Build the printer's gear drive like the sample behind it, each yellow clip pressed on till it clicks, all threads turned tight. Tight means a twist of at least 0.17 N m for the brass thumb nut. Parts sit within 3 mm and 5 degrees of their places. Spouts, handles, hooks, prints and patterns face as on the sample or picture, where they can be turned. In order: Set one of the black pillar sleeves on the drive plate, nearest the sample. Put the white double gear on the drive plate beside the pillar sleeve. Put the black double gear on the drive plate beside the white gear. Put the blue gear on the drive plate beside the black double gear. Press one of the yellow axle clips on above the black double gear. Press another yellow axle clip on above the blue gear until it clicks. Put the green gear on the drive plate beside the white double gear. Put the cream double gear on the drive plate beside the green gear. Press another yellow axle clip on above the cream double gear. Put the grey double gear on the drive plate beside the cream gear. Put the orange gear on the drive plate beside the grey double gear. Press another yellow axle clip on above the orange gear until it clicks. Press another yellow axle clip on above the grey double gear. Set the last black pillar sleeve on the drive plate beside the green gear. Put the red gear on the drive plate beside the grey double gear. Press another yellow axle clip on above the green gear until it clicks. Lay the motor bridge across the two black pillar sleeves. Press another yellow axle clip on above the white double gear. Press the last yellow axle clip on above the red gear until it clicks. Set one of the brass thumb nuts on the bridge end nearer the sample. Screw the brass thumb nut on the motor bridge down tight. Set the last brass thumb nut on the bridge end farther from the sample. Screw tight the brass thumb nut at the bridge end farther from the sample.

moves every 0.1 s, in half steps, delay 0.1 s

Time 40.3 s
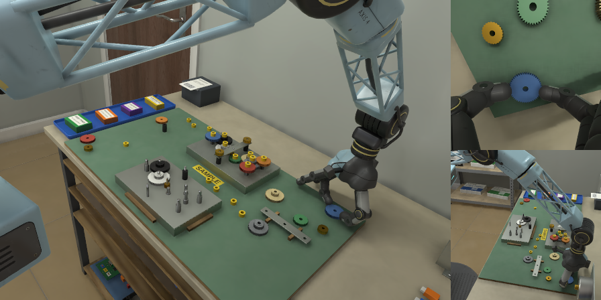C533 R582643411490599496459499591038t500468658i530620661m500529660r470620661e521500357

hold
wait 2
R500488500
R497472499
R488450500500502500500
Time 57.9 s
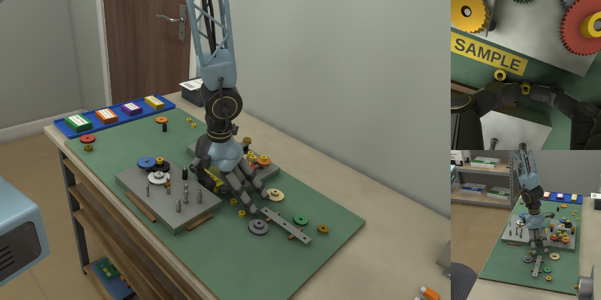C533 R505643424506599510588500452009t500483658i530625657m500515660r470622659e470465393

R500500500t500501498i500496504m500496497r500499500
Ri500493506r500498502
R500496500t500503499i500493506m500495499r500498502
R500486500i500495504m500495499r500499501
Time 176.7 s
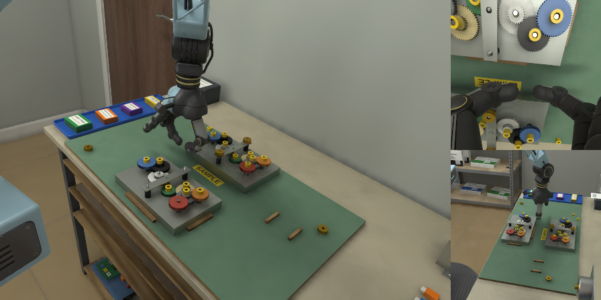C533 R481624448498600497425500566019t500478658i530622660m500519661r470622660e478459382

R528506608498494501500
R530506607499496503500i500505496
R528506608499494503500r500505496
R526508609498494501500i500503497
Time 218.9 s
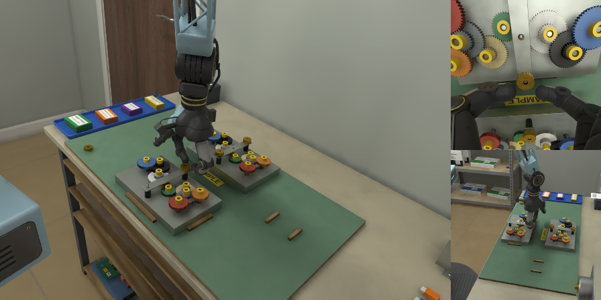C533 R485629430500600500440500580026t500475658i530625657m500523660r470625657e475456380

R469502460
R504500469
R538500496
R549500523
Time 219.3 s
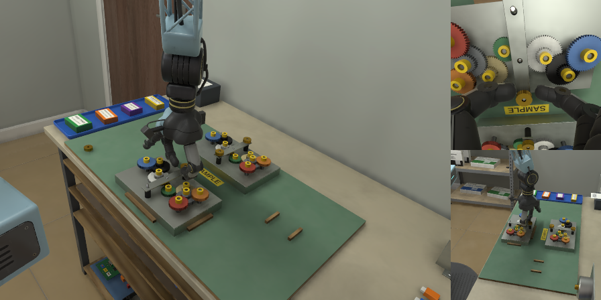C533 R480629424500600500440500580026t500474658i530625657m500523660r470625657e472454380

R525500538
R493500533
R460498505
R452500474
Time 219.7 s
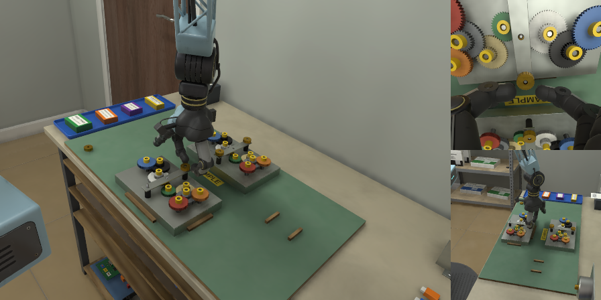C533 R486630429500600500440500580026t500475658i530625657m500524660r470625657e475456380

R469502460
R502500467
R537500495
R549500523
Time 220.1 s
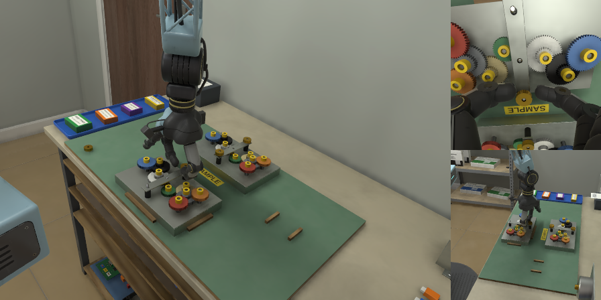C533 R480629424500600500440500580026t500474658i530625657m500523660r470625657e472453380

R526500540
R493500533
R462500504
R452500474
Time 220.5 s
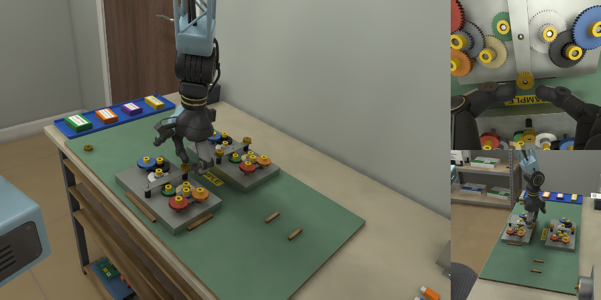C533 R485629430500600500440500580026t500475658i530625657m500523660r470625657e475456380

R469502460
R504500469
R538500496
R549500523
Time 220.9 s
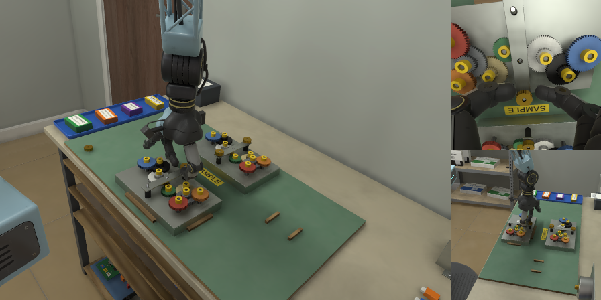C533 R480629424500600500440500580026t500474658i530625657m500523660r470625657e472454380

R525500538
R493500533
R460500505
R452500474
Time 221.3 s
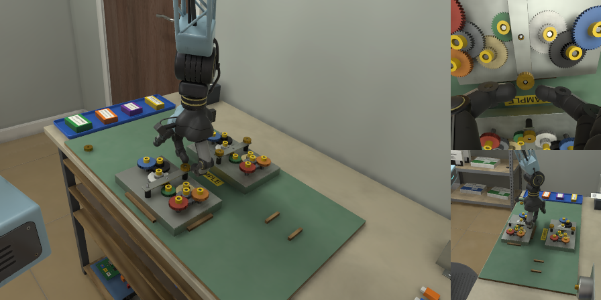C533 R486629429500600500440500580026t500475658i530625657m500524660r470625657e475456380

R469502460
R504500469
R538500496
R549500523
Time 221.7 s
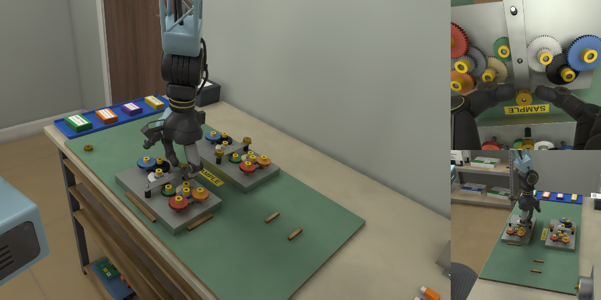C533 R480629424500600500440500580026t500474658i530625657m500523660r470625657e472454380

R526500540
R493500533
R462500504
R453500476
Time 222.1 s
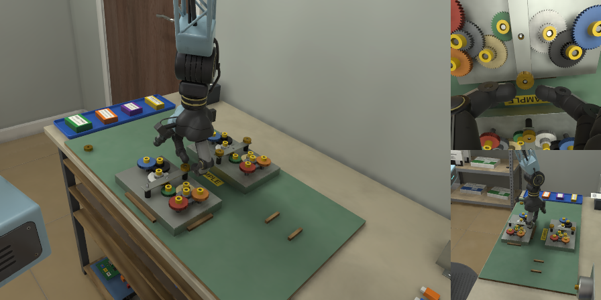C533 R485629430500600500440500580026t500475658i530625657m500523660r470625657e475456380

R477500477
R508500495t500504499
R523500502
Rt500502500
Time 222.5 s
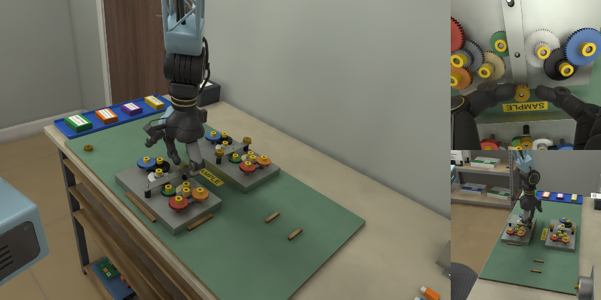C533 R481629427500600500440500580027t500474658i530625657m500523660r470625657e472454380

Rt500501500
hold
Rt500501500m500498500
Rt500504500m500495500
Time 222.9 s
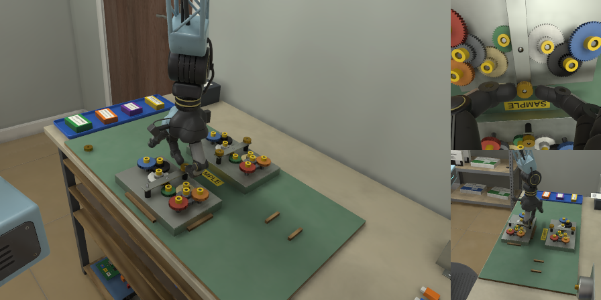C533 R482629427500600500440500580025t500475658i530625657m500523660r470625657e473455380

Rm500495500
Rt500499500m500495500
Rt500499500m500499500
Rt500505497i500497502m500491495r500498502
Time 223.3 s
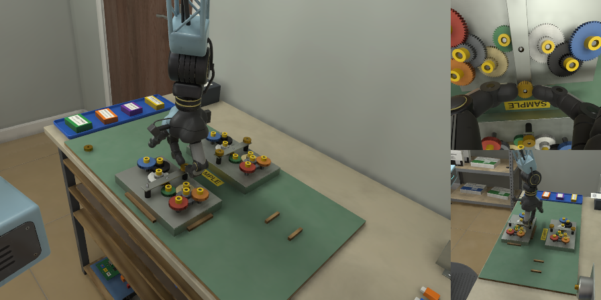C533 R483629427500600500440500580020t500476658i530625657m500519661r470625657e473455380

Rt500512494i500494505m500483490r500494505
Rt500516492i500493506m500477486r500491507
Ri500492506m500479487r500492506
Ri500492506m500477487r500492506
Rt500515492i500492506r500492505
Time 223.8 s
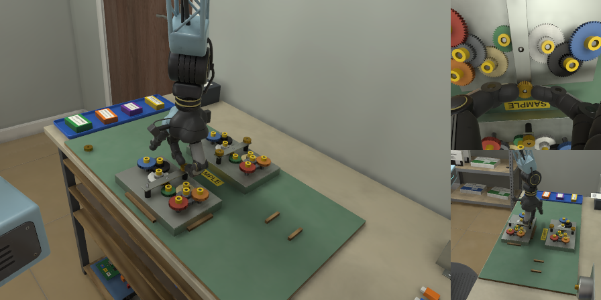C533 R483629427500600500440500580016t500478657i530617663m500517659r470616664e473455380

Ri500508494r500508493
Ri500513490m500477486r500513490
Ri500510492r500511491
Ri500506494r500506494
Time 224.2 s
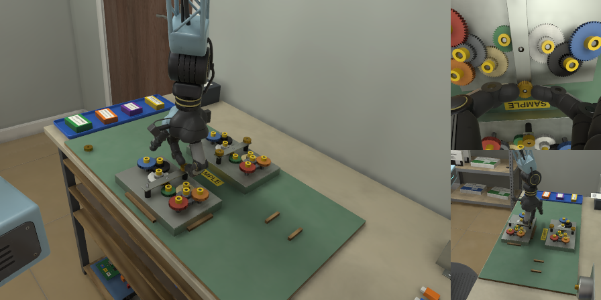C533 R483629427500600500440500580016t500479658i530620661m500517660r470620661e473455380

Ri500504496r500503497
Ri500505495
Ri500505495r500501500
hold
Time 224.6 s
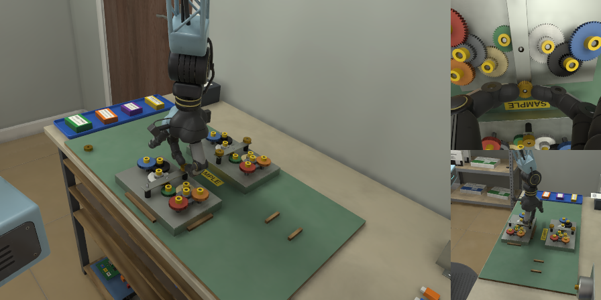C533 R483629427500600500440500580016t500479658i530624658m500517660r470626655e473455380

hold
hold
R500500500500514500500
R500500500500530500500
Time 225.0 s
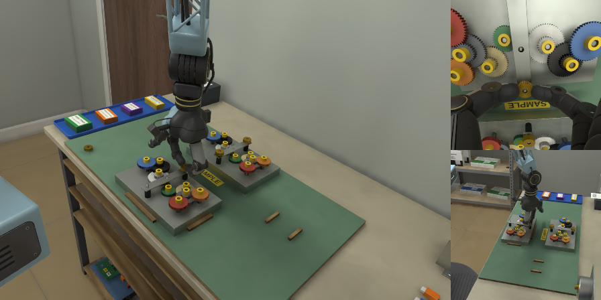C533 R483629427500600500440500580016t500479658i530624658m500517660r470626656e473455380

R500500500500538500500
R500500500500538500500
R500500500500536500500
R500500500500536500500
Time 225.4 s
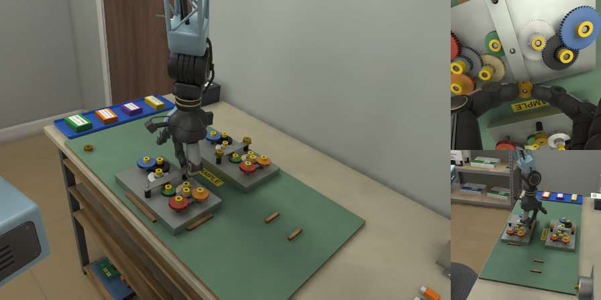C533 R483629427500600500460500592016t500479658i530624658m500517660r470626656e471454382

R500500500500538500500
R498502501500538500500
R498502501500536500500
R498500501500536500500
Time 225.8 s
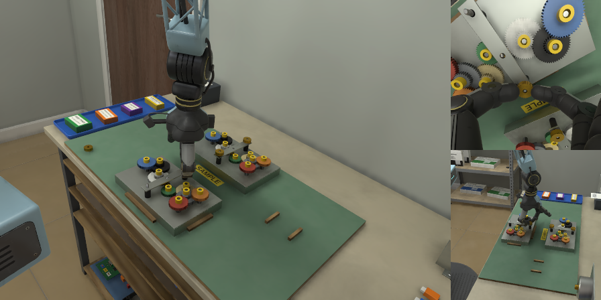C533 R483629427500600500483500598016t500479658i530624658m500517660r470626656e468454383

R498500501500538500500
R498502501500536500500
R498502501500522500500
hold
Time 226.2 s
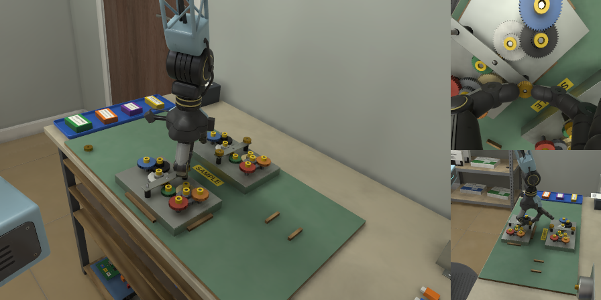C533 R483629427500600500512500599016t500479658i530624658m500517660r470626656e465454385

hold
Rt500511494m500482490r500501499
Rt500504498i500501499m500493497r500500499
Rt500499500i500501500m500500501r500499500
R498500501m500501500
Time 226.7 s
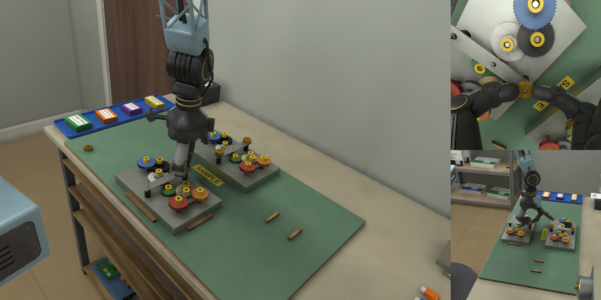C533 R483629427500600500515500599016t500478658i530623658m500517660r470624657e465453385

R497488499t500499500i500501499r500503497
R496476501499496498500t500499500i500499501m500501500
R484466505499488498500t500497500m500503500
R470468513500476500500t500494500i500501500m500507500r500504496
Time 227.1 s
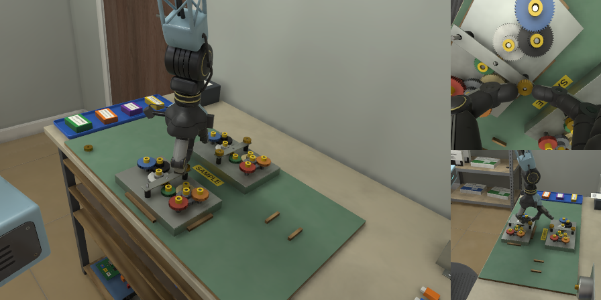C533 R482626427500600500513500599019t500477658i530624658m500519660r470621660e463452384

R459478517500468500500t500496500
R454488521500462500500r500504496
R449496524500460500500
R450502523500460500500
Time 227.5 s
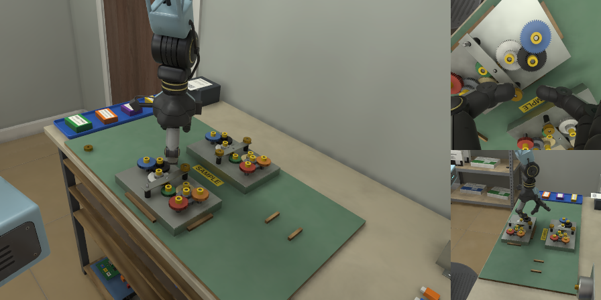C533 R473622431500600500489500599030t500473658i530624658m500525660r470621660e459448383

R451504520500462500500
R449504521500460500500
R449504521500460500500
R450506523500460500500e498508511
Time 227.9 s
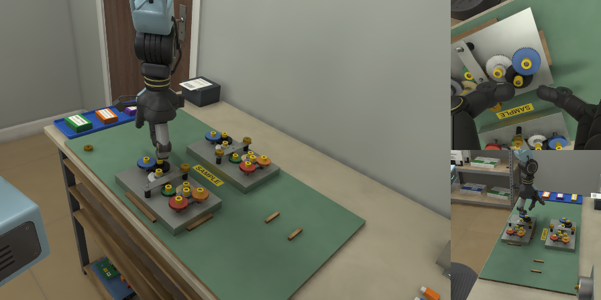C533 R463623436501600500461500592030t500472658i530624658m500525660r470621660e456449386

R450506523500462500500e497510514
R450506523501462502500e493510514
R449508521501462502500e488510518
R449508521500460500500e489512519
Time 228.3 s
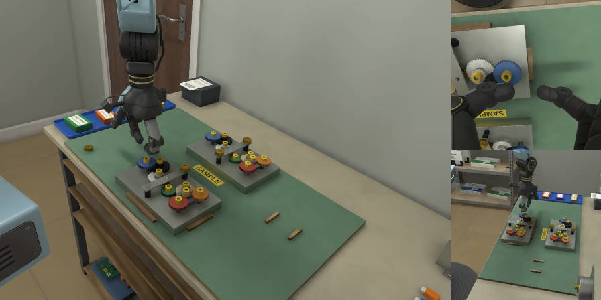C533 R453624441500600500437500578030t500472658i530624658m500525660r470621660e454451389

R451508520500460500500
R449508521500460500500
R449508521500462500500
R450510523500462500500
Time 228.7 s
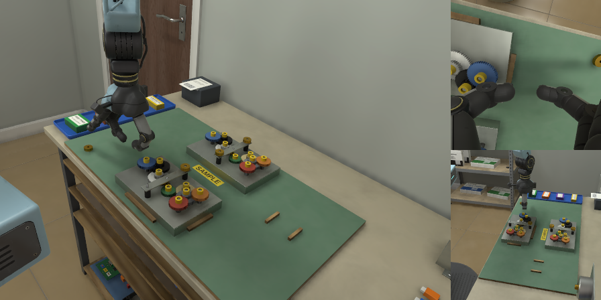C533 R442626445500600500417500556030t500472658i530624658m500525660r470621660e452453393

R450510523500460500500
R452510522500460500500
R449510521501460502500
R449510521501462502500
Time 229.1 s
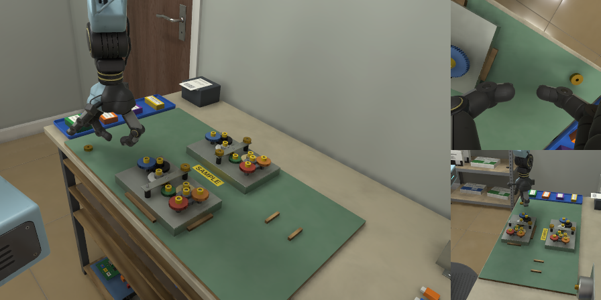C533 R432628450500600500405501530030t500472658i530624658m500525660r470621660e449456397

R449510521500462500500
R449512521500460500500
R449514521500460500500
R450514523500462500500
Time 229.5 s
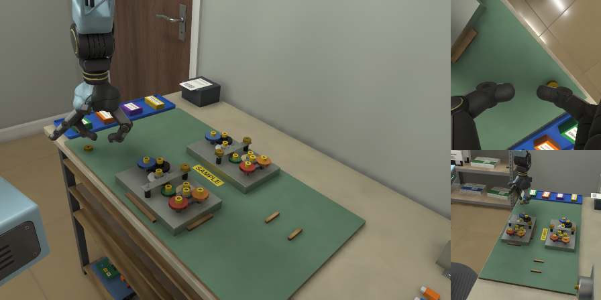C533 R421630454500600500400500502030t500472658i530624658m500525660r470621660e447460402

R453516519500462500500
R455520520501464502500
R463524517503470501500
R470528513500476500500
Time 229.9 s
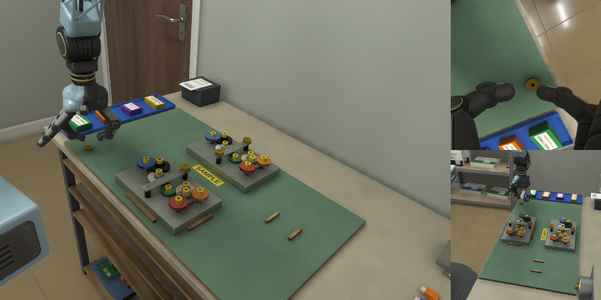C533 R412634459500600500403500475030t500472658i530624658m500525660r470621660e445466407

R479526509500486500500
R493524504
R500516500
R499510498
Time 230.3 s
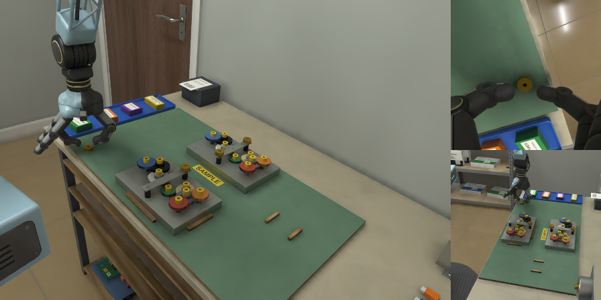C533 R408639460500600500406500467030t500472658i530624658m500525660r470621660e443471411

hold
hold
hold
R502506499
R503514498
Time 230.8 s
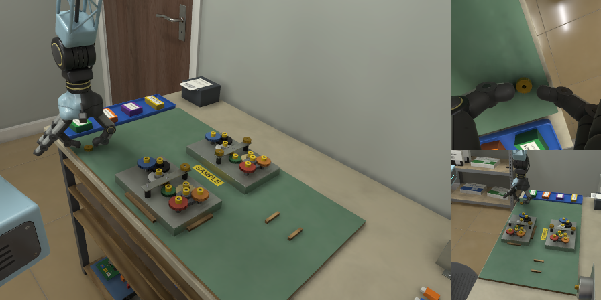C533 R408640460500600500406500467030t500472658i530624658m500525660r470621660e443472412

R503518498
R502514499
R500506500
hold
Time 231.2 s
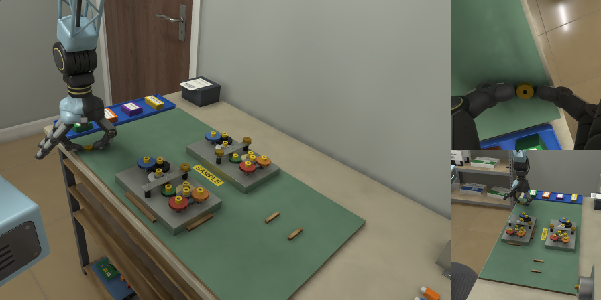C533 R409643460500600500405500467030t500472658i530624658m500525660r470621660e442474413

hold
Rt500503500m500498499r500504497
Rt500507500m500495499
Rt500506500m500495500
R500500500m500495500
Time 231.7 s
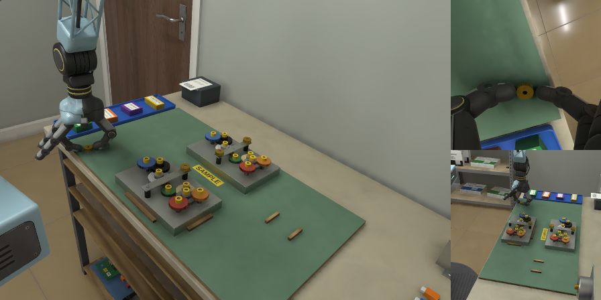C533 R409644460500600500406500467026t500475658i530624658m500524660r470623658e442474414

Rt500502500m500495500
Rt500498499m500498499
Rt500501498i500498501m500495497r500496503
Rt500504497i500494505m500491495r500493506
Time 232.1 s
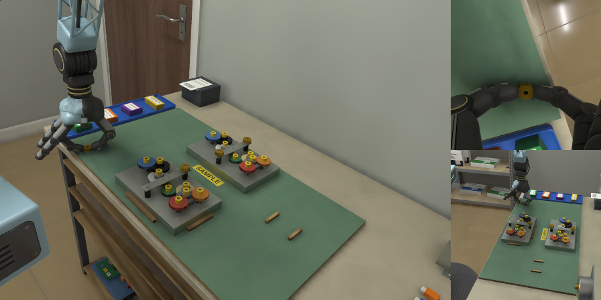C533 R409644460500600500406500467019t500477658i530624658m500520660r470625657e442474414

Rt500506497i500491507r500493506
Rt500507498i500493505m500491497r500492506
Ri500503498r500506495
Ri500503498r500506495
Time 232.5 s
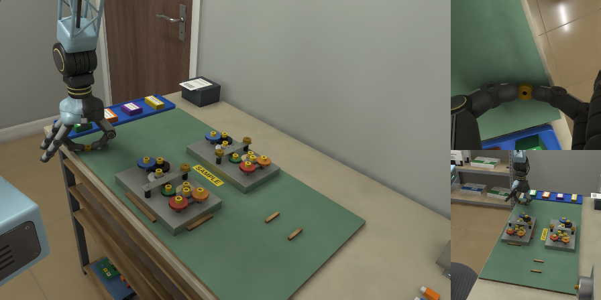C533 R409644460500600500406500467017t500478657i530613667m500517658r470618663e442474414

Rt500506497i500503498m500491496r500506495
Ri500503498r500503497
Rr500504496
hold
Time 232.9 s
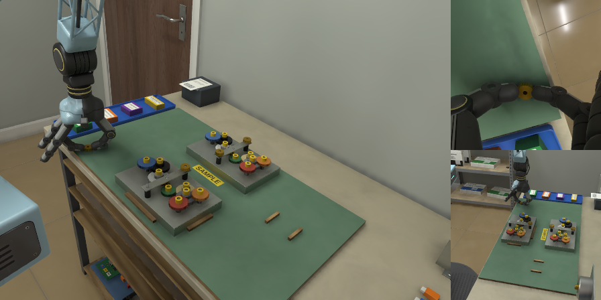C533 R409644460500600500406500467016t500478657i530613667m500518659r470623659e442474414

Ri500503498
hold
hold
hold
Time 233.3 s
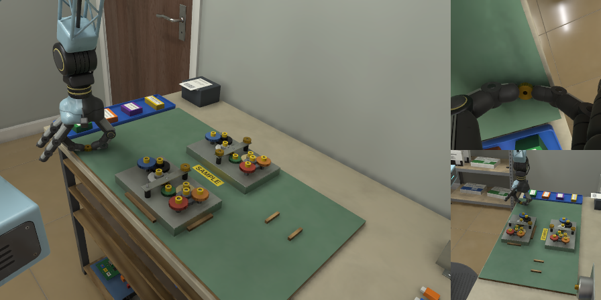C533 R409644460500600500406500467016t500478657i530615665m500518659r470626655e442474414

R500488500
R502474496
R515458486500498500500
R531450470500494500500
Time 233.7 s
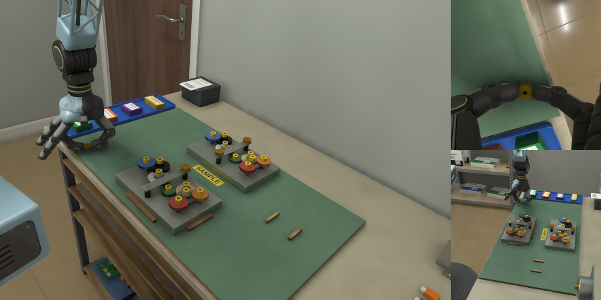C533 R409641460500600500406500467016t500478657i530616664m500518659r470626655e443472412

R550452453500490500500
R564460437500488500500
R573470428500488500500
R575474425500486500500
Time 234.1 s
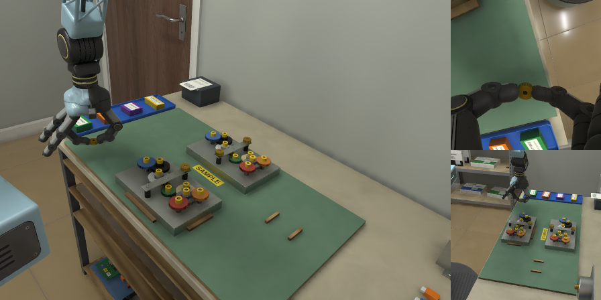C533 R418632451500600500408501461016t500478657i530616664m500518659r470626655e449462402

R575478425498486501500
R575480425498486501500
R578482425499486498500
R578482425499486498500
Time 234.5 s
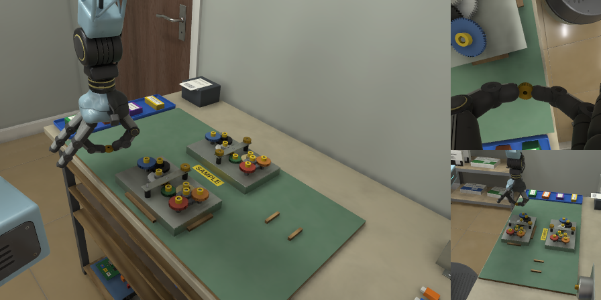C533 R433627435500600501412500452016t500478657i530616664m500518659r470626655e459454390

R575484425500486500500
R578486425498486501500
R574488427497488499500
R569492433499488498500
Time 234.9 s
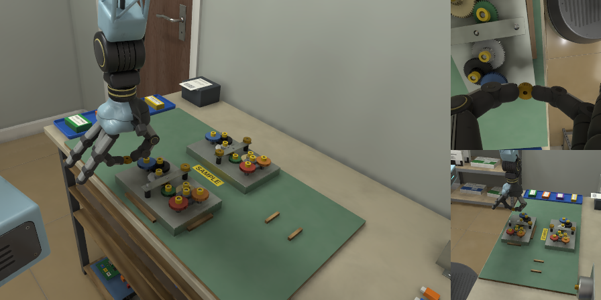C533 R449624419500600501418500443016t500478657i530616664m500518659r470626655e468448377

R556500444500490500500
R544508457500492500500
R527514475
R510518489
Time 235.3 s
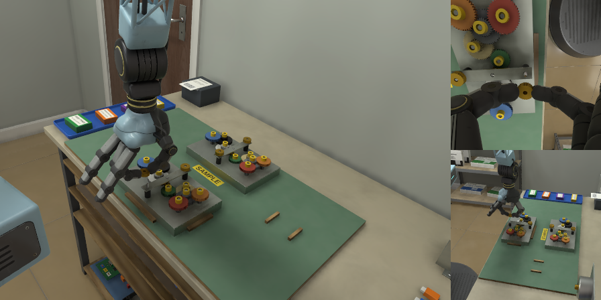C533 R461623407499600501422500437016t500478657i530616664m500518659r470626655e474446367

R501514497499500498500
R500508500
hold
hold
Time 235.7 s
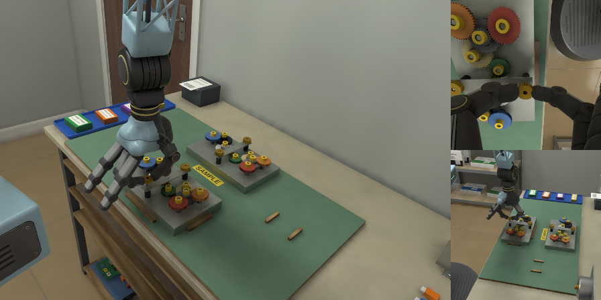C533 R462626406500600500423500436016t500478657i530616664m500518659r470626655e474447369

hold
R498502501
R498504501
R498506501
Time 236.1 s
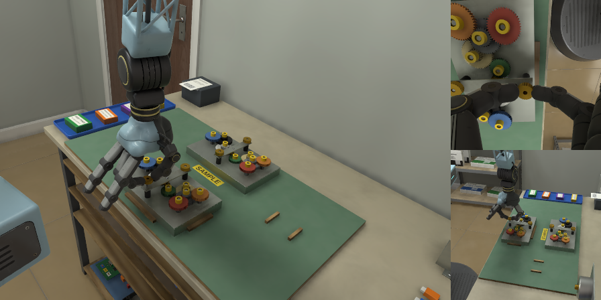C533 R462626406500600500423500437016t500478657i530616664m500518659r470626655e474448370

R500506500
R500508500
R500508500
R500508500
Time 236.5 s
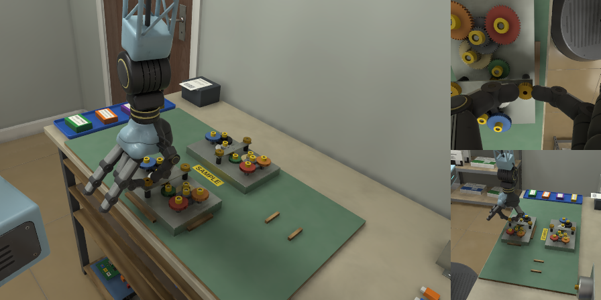C533 R462628406500600500423500437016t500478657i530616664m500518659r470626655e474449372

R500508500
R500506500e507508503
R500500500e500500500
hold
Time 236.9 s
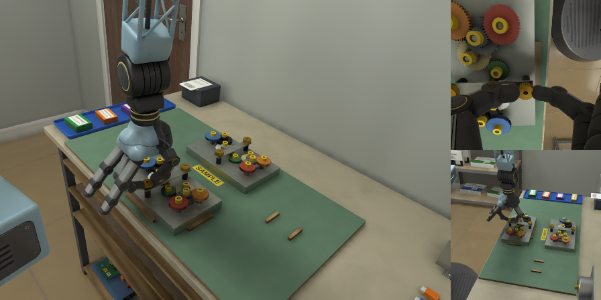C533 R462629406500600500423500437016t500479656i530616664m500518659r470626655e474449373

hold
hold
hold
hold
